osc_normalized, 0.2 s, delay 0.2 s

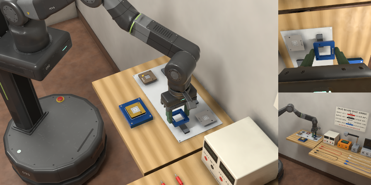R 772 -143 64, 0 0 -100, -64 -77 0, 57. Camera 1037 -925 1054, -32 61 -72, 91 41 -5

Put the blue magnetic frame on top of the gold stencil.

[-0.269, 0.001, -0.002, 0.000, 0.000, 0.000, 0.12]
